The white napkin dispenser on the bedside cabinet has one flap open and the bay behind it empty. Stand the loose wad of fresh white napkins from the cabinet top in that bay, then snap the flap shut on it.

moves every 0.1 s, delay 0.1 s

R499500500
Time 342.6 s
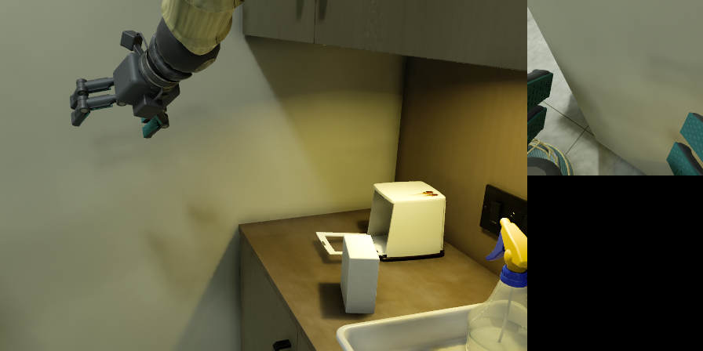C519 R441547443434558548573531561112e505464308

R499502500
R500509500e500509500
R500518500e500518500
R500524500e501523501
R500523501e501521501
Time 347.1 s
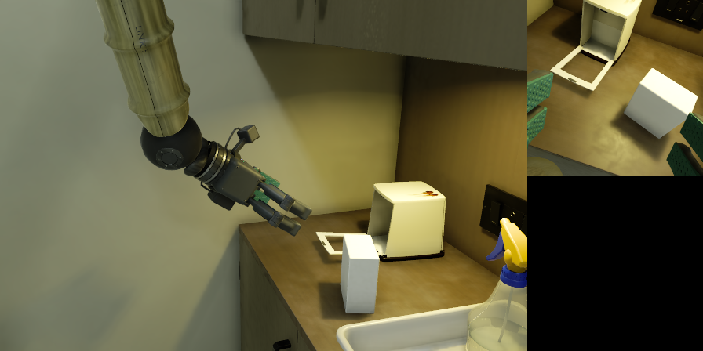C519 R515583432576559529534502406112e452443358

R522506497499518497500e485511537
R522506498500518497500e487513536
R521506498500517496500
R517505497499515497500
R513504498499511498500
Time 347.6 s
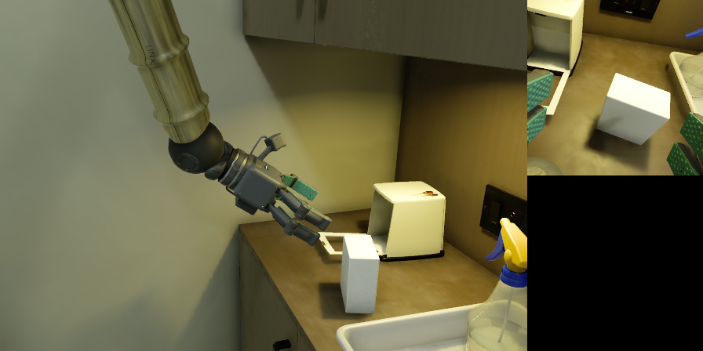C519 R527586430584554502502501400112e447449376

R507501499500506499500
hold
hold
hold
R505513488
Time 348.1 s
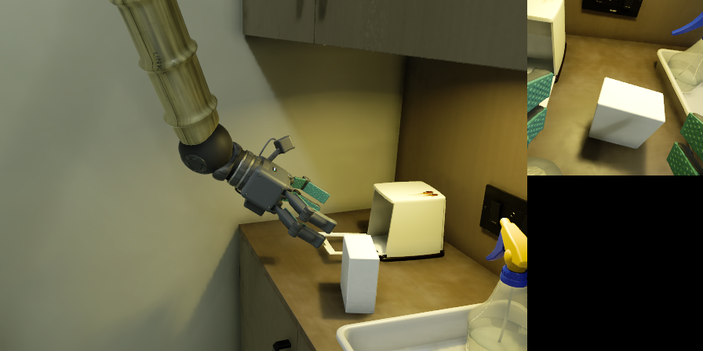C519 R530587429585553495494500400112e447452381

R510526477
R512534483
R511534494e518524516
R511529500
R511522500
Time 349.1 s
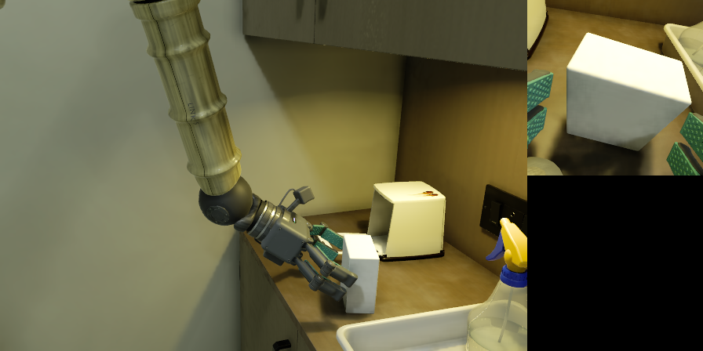C519 R538606423585553495494500400112e460465386

hold
hold
R499498500
R498489500
R497478500
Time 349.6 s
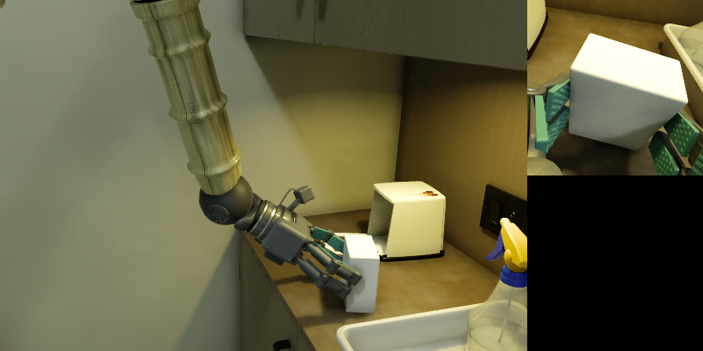C519 R538606423584553495494500400082e460465386

R496473500
R497475500e486484491
R499485500e490490496
Re497497499
hold
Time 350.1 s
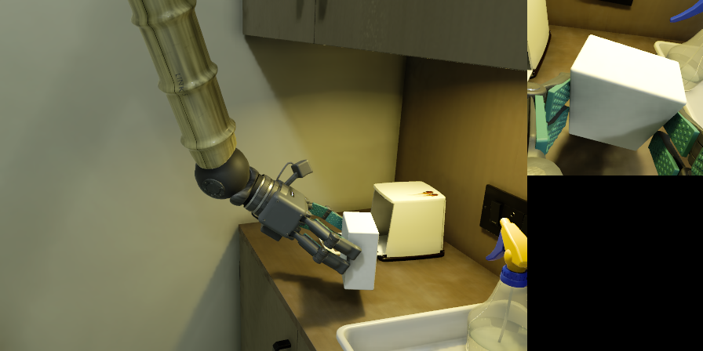C519 R537595423584553495494500400082e454457381

hold
R502493520499497501500
R504488540499494502500
R506489548500493503500
R506493549500492504500e502506506
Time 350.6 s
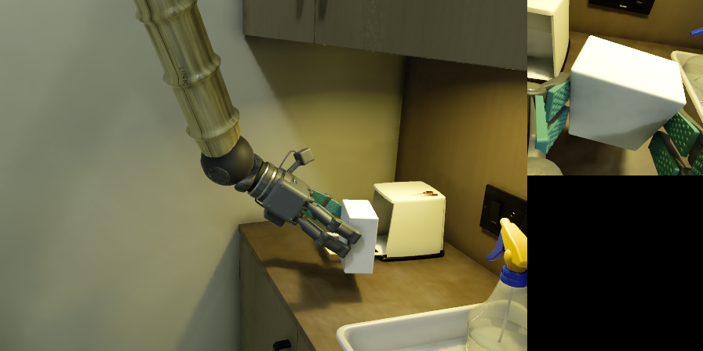C519 R538592434583555499500499400082e454457382

R507498548500492504500e503510509
R506503548500492503500e507514511
R506511547500492503500e510519514
R506514542501492503500e510520515
R503510526501495502500
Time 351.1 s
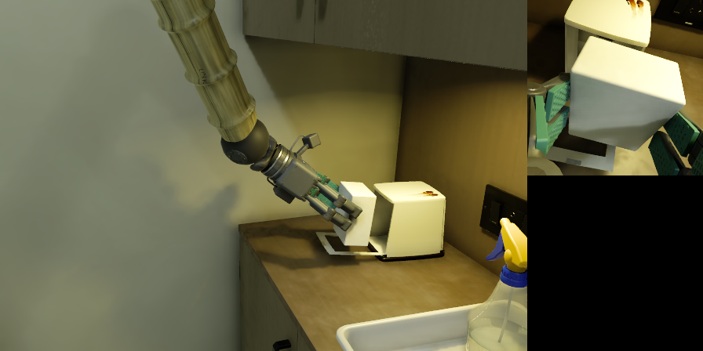C519 R543594460579561510514499401082e457464388

R500503509
hold
hold
R504509500
R508516501500500499500
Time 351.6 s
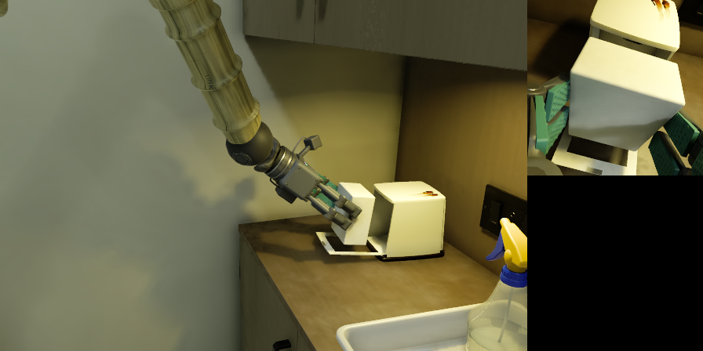C519 R543596464578562513517500401082e458467390

R512515502
R513508503
R513504502
R514504502
R515503503
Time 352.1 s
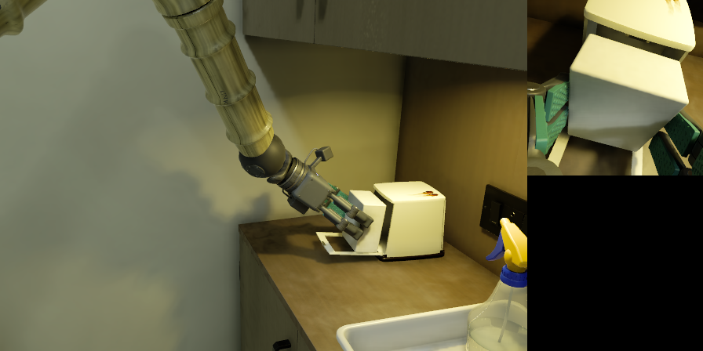C519 R550602465578561513517500401082e462473393

R515502503
R514501503
R513501502501500500516
R508501501
hold
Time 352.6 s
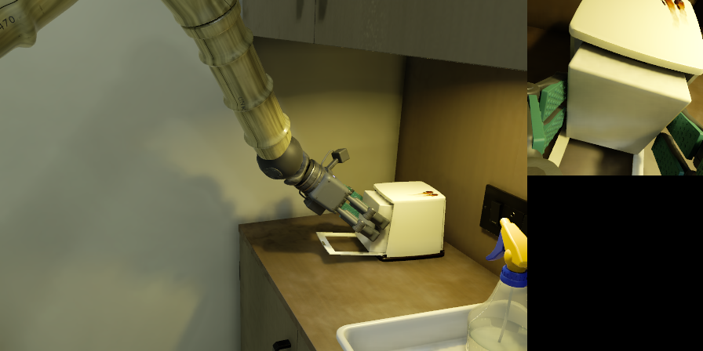C519 R558603466578561513516501401095e467477393

hold
hold
hold
hold
R491501499
R482502497500500500479e489495505
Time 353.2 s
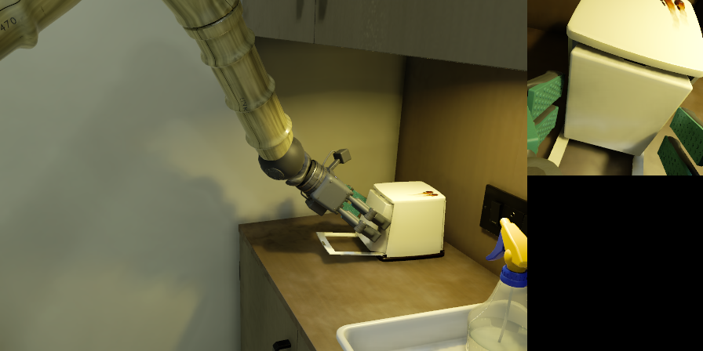C519 R558603466578561514516501401098e467478392

R479505497e488496507
R481508497499501499460e491500508
R488512498499501498462
R495514499500500499465
R502511501500500499500
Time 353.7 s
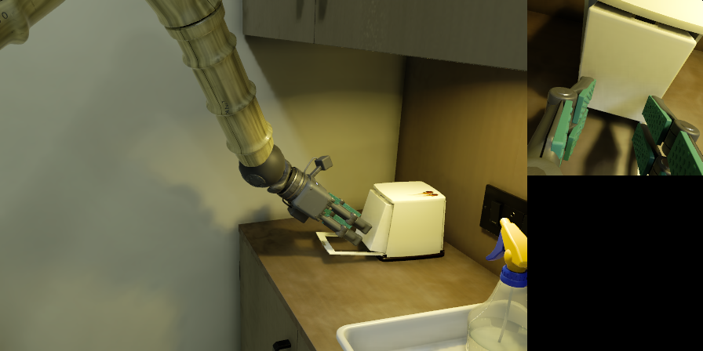C519 R549607465579560513516500401042e463477396

R508508501
R511505502
R512501502
R512499502
R511500502
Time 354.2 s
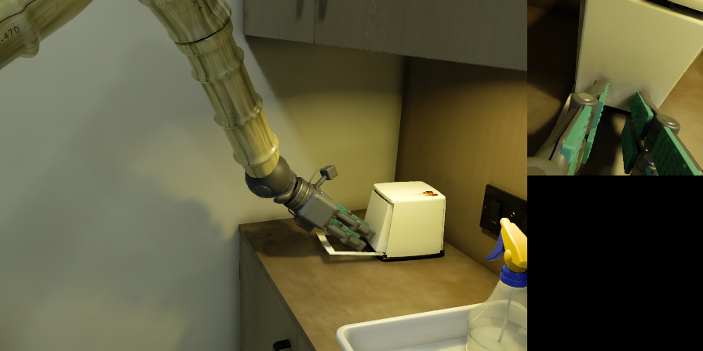C519 R553611466580559513516500401025e465481397

R509500502
R507499501
hold
hold
hold
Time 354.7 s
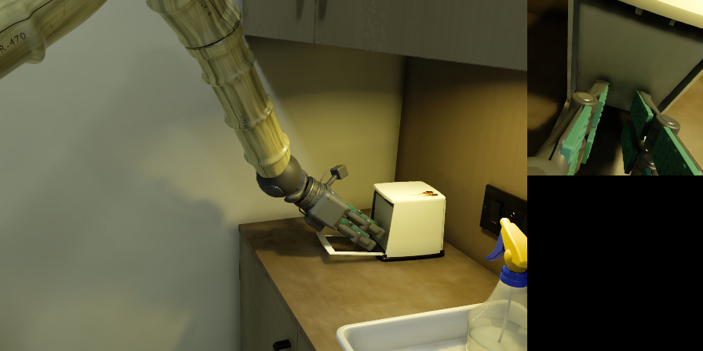C519 R558611466580559512516500401025e468483397

hold
R498496500496498499500
R494492499492495498500
R491488499489492497500
R490486498486491497500e481488505
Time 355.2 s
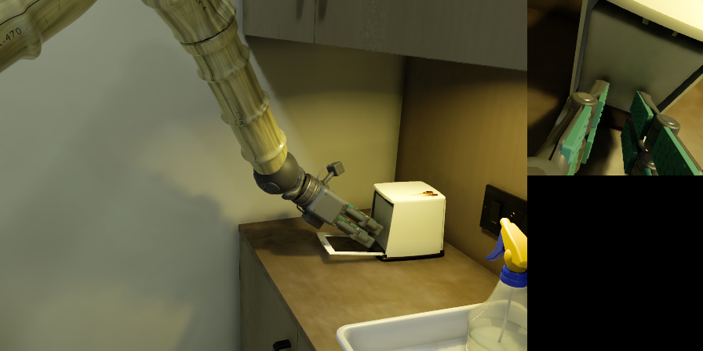C519 R556609466580559512521491403025e466482398

R489486498485490497500
R488487499485490497500
R487490497485490497500
R487492498485490496504
R486494498485490496500
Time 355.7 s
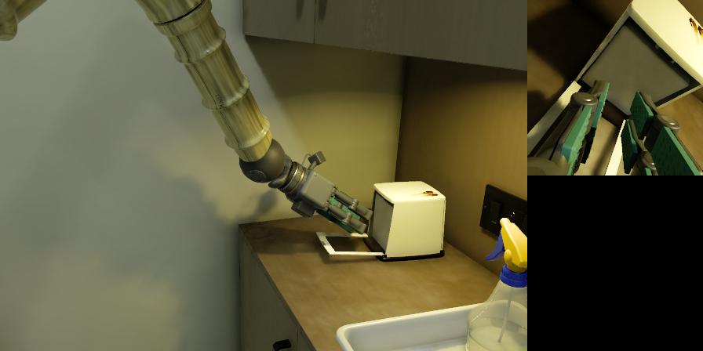C519 R550602465581557512538464415025e456475400

R485495498485490497507
R485496497485490497500
R485498497486491497503
R484499497486491497500
R484499498485490497504e478497509
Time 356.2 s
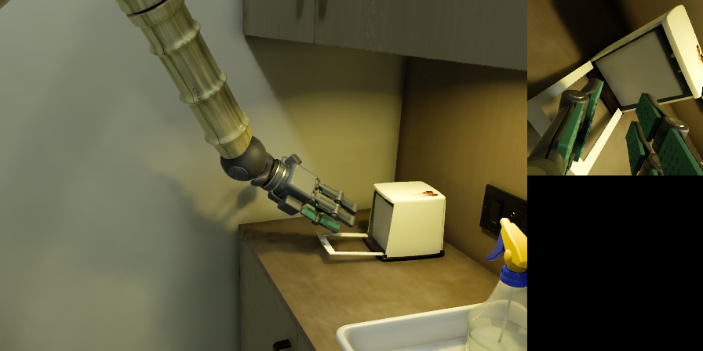C519 R542601464582556511549440437036e446472403

R484499498485490497500
R484501497485490497504
R486502497485490497500
R487503497485491497500
R488503499486490496500
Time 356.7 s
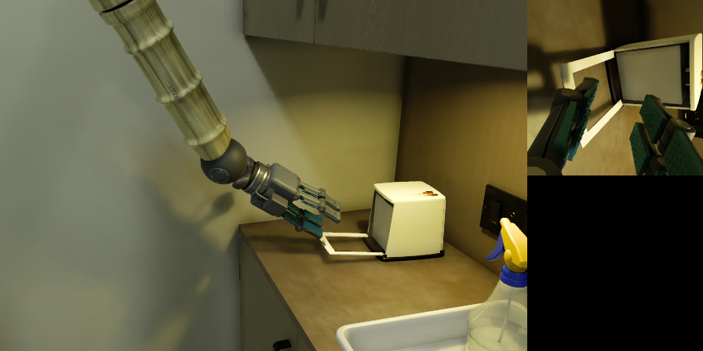C519 R534601462583555512555425464044e436471407

R489506499485490496500
R494510499485490497500
R498512500486491497500
R500512500488492498500
R500510500490494498500
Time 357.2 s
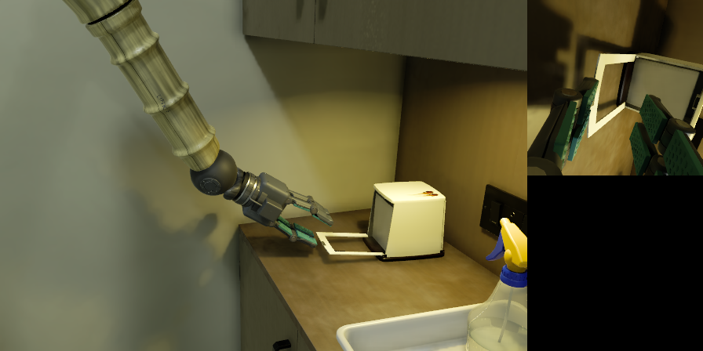C519 R530606462584553513554416500044e429474413

R500505500495497499500
hold
hold
hold
R503504501
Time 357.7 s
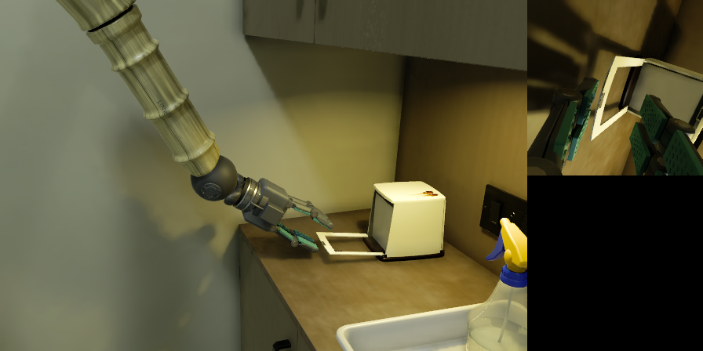C519 R530608462584553513553415508044e428476415

R507507501
R512507501
R514502502e506507503
R512489502
R509477502
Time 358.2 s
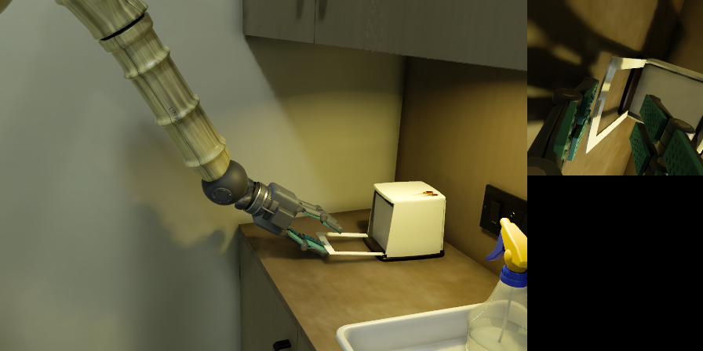C519 R536610463584553512553415508044e431479416

R510469501
R514468502
R519470503
R522473504e504492492
R526477505
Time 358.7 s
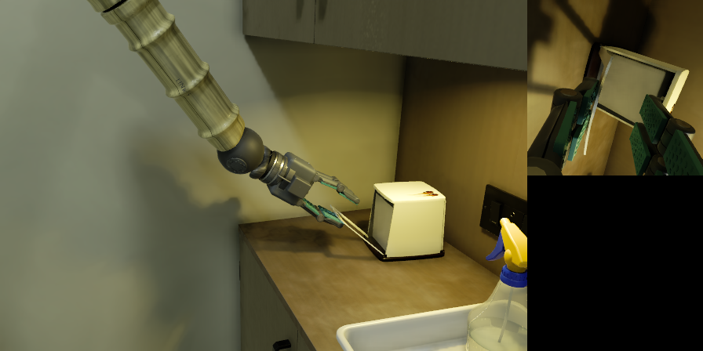C519 R544594464584553512553415508044e431472410

R528480505
R528487504
R525492504500499499500
R520495504
R515497503
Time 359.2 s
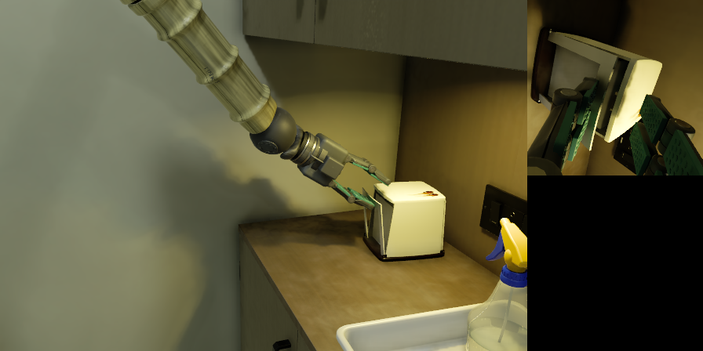C519 R558586466584553513552415509044e439472407

R511498501
R508499501
R504500501
hold
hold
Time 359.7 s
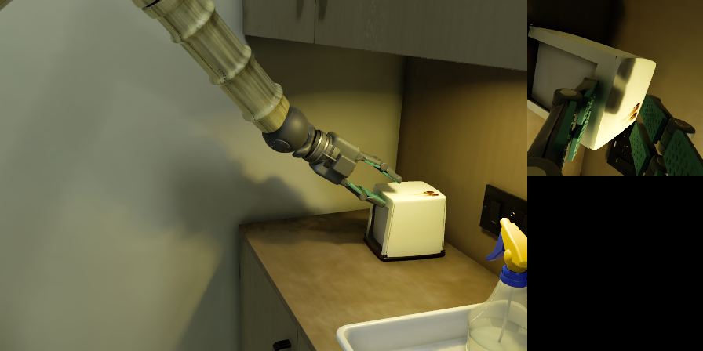C519 R563586467584553513552415509044e443474406

hold
R487496498500500500503e488494501
R474492496500500500535e477487500
R466485495e473481497
R464481494500500500540e472478493
R465482493500501500533e471478491
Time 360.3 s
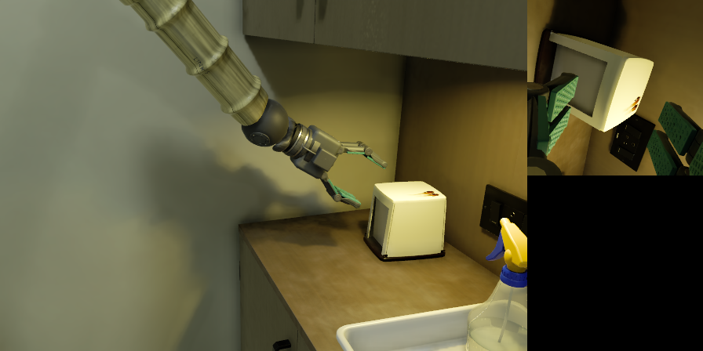C519 R552581466584553513552415508083e435469406

R467484494e473481491
R479489496e484488494
Re495495498
hold
hold
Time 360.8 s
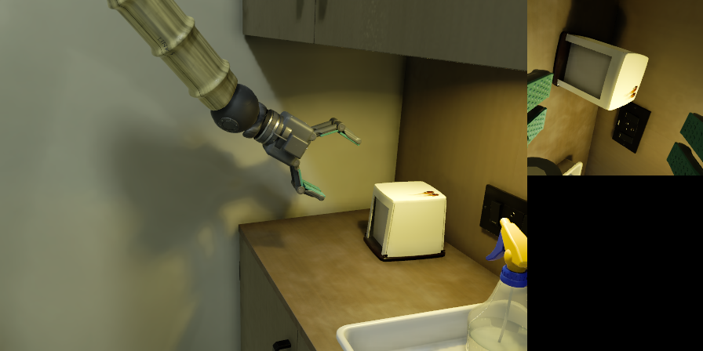C519 R541576463584552513552415508112e424461403

hold
hold
hold
hold
hold
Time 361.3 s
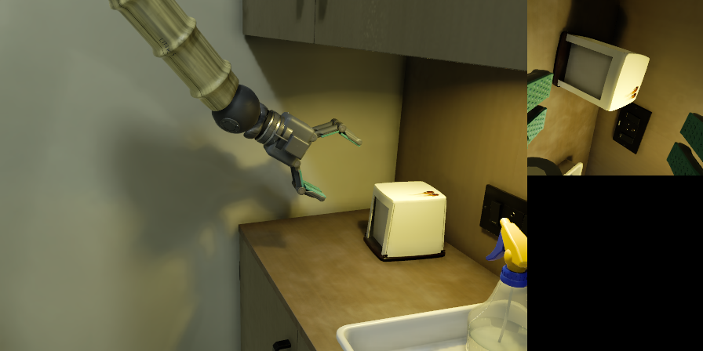C519 R541576464584553513552415508112e424461403

hold
hold
hold
hold
hold
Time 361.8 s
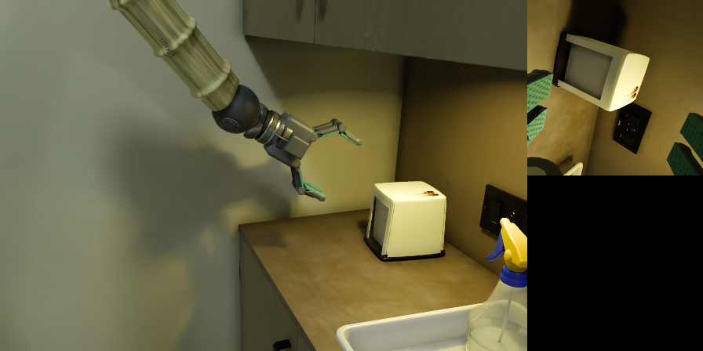C519 R541576464584553513552415508112e424461403

hold
hold
hold
hold
hold
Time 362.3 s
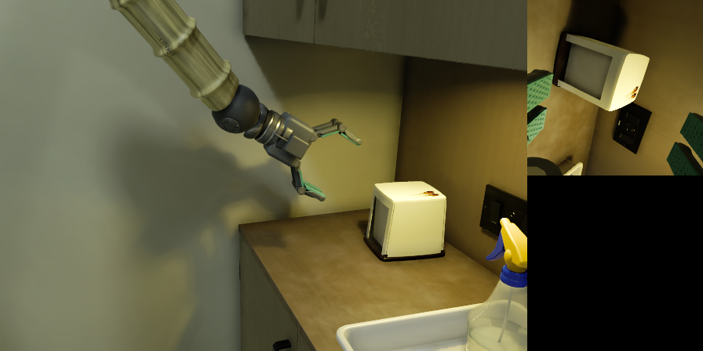C519 R541576464584553513552415508112e424461403

done
